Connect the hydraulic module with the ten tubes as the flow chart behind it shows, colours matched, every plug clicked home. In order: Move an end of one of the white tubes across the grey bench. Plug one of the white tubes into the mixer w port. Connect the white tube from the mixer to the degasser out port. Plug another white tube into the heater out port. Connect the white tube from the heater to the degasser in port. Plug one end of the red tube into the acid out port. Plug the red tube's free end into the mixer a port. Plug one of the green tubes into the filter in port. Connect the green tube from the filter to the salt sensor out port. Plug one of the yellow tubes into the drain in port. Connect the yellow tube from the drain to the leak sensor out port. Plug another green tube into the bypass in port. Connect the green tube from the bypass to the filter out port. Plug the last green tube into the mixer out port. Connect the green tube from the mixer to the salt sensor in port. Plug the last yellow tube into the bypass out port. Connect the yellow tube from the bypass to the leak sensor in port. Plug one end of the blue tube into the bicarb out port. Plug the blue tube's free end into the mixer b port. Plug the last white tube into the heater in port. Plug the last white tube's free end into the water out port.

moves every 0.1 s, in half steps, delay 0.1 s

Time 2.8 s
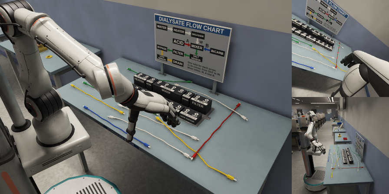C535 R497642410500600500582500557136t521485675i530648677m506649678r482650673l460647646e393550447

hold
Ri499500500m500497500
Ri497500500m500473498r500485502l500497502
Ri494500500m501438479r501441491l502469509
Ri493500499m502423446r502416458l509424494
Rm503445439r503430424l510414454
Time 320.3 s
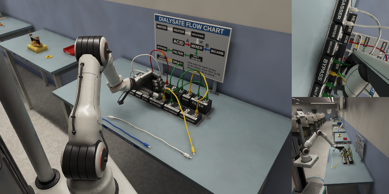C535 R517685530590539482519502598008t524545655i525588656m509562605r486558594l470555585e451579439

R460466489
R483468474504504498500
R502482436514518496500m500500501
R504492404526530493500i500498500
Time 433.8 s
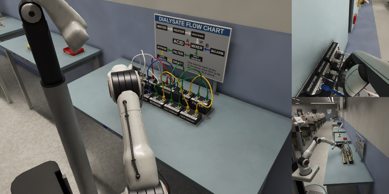C535 R489684558576552539452506587000t525556655i526574657m509564589r486562579l468560572e479600415

hold
R502496496
R502484498
R502482498
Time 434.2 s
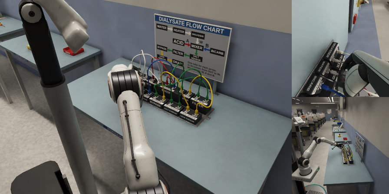C535 R489684558576552539451506587000t525556655i527574657m509564589r486562579l468560572e479600414

R500484498
hold
hold
hold
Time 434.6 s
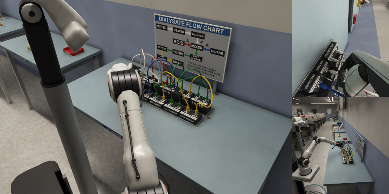C535 R489682558576552538451507587000t525556655i527574657m509564589r486562579l468560572e480599414

R502498496504500502500
R504498492506500504500
R504500494t502517491i503484490
R502504496t501512494i502487493m500500499
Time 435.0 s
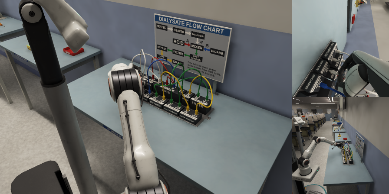C535 R490682557575552540451504587000t525556655i527574657m509564589r486562579l468560572e480598413

R500510498t500508496i501491495l500500499
R502514498i502491495
Rt501511495i502489494l501500500
R502504496500500500500t501513494i502488493m500500501
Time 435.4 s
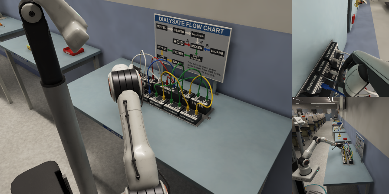C535 R490684557575553540451503587000t525555655i526574657m509564588r486562579l468560571e480599413

Rt502514492i503486491
Rt502516491i504484490
R500500500t502519490i504482488
R500502500
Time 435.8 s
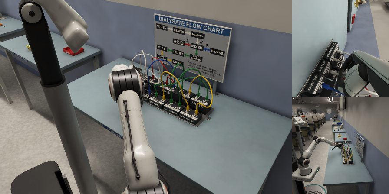C535 R490684557575553540451503587000t525556655i526574657m509564589r486562579l469560571e480598413

R498504502
R498504502
R498506502
R500510500
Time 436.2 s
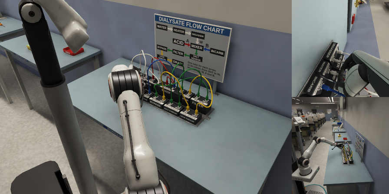C535 R489684558575553540451503587000t525556655i526574657m509564589r486562579l469560571e480599414

R500514500
R502518498
R502522498
R502526496
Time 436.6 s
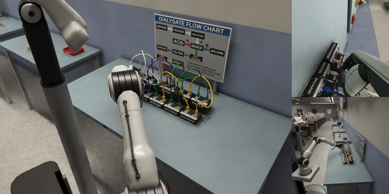C535 R489685558575553540451502587000t525556655i526574657m509564589r486562579l469560571e480600415

R502526496
R504530496t502516492i503484491m500500501r500500501l501499501
R504534496t502513494i503487493m500500502r500499502l501499502
R504538496t501510495i502489494m500499503r500499503l501499503
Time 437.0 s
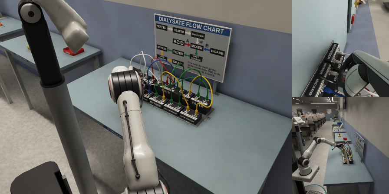C535 R489686558574553541451501587000t525556654i527574657m509564589r486561579l469559572e479600415

R504544494t500511494m500499503
R504546492t500512494i499488493r500499502l501499502
Rt502513494m500500502
Rt503514494i503487493m500500501
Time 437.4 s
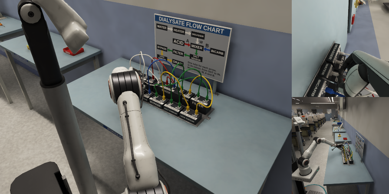C535 R488688558574553541451501587000t523554654i527574657m509563592r486560582l469558575e479601416

Rt503515493i501487492
R504532494i500486492
R502520492t501517492i496488491m500500499r500500499l500501499
R504496494i497487491
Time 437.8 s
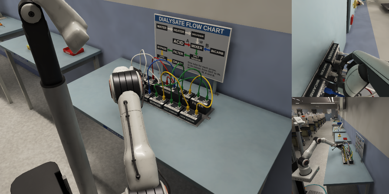C535 R489688558573553542450500586000t523554654i529573657m509563593r486560583l469558575e480601415

R506482498t505518492i504485490m500501499r499501499
Rm500501499r499501499
Rt504519491i503484489m500500499
Ri504483488m500500499r500501499l500500499
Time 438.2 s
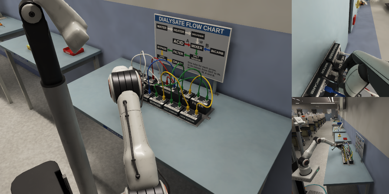C535 R489687558575553541450504587000t522555655i526574658m509564592r485560582l469559574e480600415

R500498498500500500500t505520490m500500498r500501498
Ri504482488
R502496498l501501499
hold
R500498498500500500500
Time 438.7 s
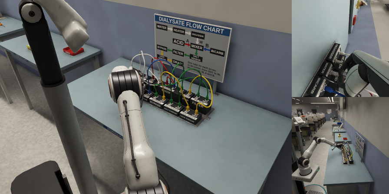C535 R489687558575553541450504586000t522555655i526574658m509564590r486561580l469559573e480600415

hold
Ri504482487
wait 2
Rt505518491i504484489
Rt503508495i501495494m500500503r500499502l501498504
Rt503496499i499509498m500498510r500497509l502495507
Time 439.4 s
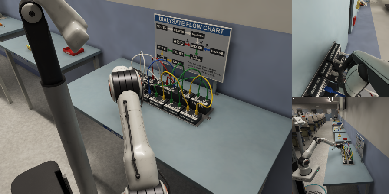C535 R489687558574552541449504586000t522555655i526574658m509564590r486561580l469560572e480600414

Rt503490500i499514499m500496511r500496512l501497510
Rt503489501i498515500m499499511r500498510l501499508
Rt501492501i498514502m499501507r500499509l500501504
Rt500498500i498513502m500501503l500500502
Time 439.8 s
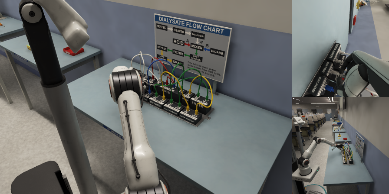C535 R489688557575552541449504586005t525545654i526582654m509561603r486557592l470556583e480600414

Ri498512502m500501502r500500504
Ri498512503
Ri497512503
Ri497512504r500500499
hold
R494492504r500500498
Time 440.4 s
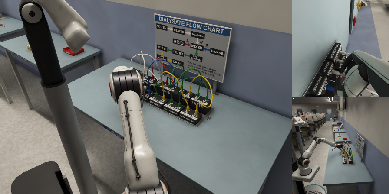C535 R489688557574553541449504586009t525545654i525587655m509562605r486557596l469556584e480600414

Ri498511503
Ri497511503r499501498
Ri497512503
R490492500
R482490494r500500499
R470486483500500500500
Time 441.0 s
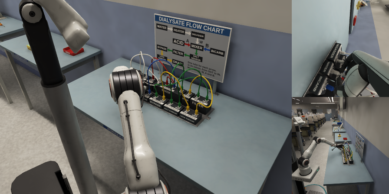C535 R489688556574553541449504586009t525545654i525589657m509562605r485557594l469556584e480599414

R455472475i498510503
R451452467i498507502
R463426461i499500500
R487436468i501492498
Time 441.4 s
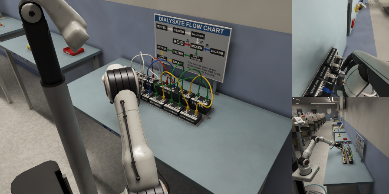C535 R480681551574552542448504586014t525545654i523599660m509562605r485557593l469556584e478595410

R516500490i502491497
R522558491498504498500i501492498
R491554450500508494500
R462502419504512492500
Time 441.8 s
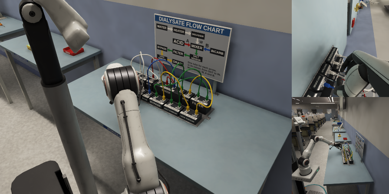C535 R482683547575552540450505587010t525545654i525590657m509562605r485557593l469556584e478593407

R472442429506524492500
R493404454506536492500
R497388464504538492500
R493390464504534492500
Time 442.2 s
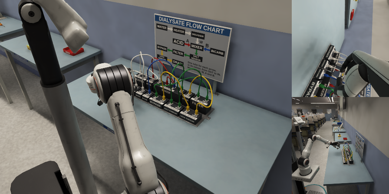C535 R478669533584546528467502595009t525545654i525589657m509562605r485557593l469556584e473588400

R493396466504530492500
R497418472504524492500
R499442480502518494500
R500462486500512496500
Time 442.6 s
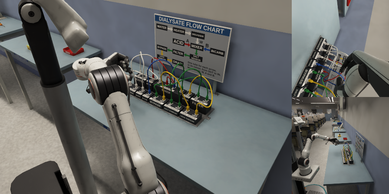C535 R477649526590542513486500599009t525545654i525589657m509562605r485557593l469556584e470587397

hold
hold
hold
hold
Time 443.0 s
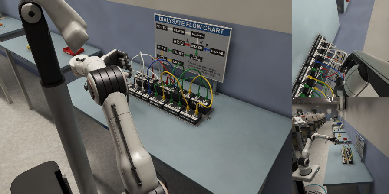C535 R477646524591541509490500599009t525545654i525589657m509562605r485557593l469556584e470587397

hold
hold
R502496498
hold
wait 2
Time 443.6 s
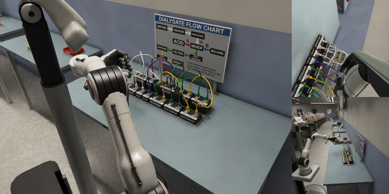C535 R477646524591541509490500599009t525545654i525589657m509562605r485557593l469556584e469587397

hold
hold
hold
hold
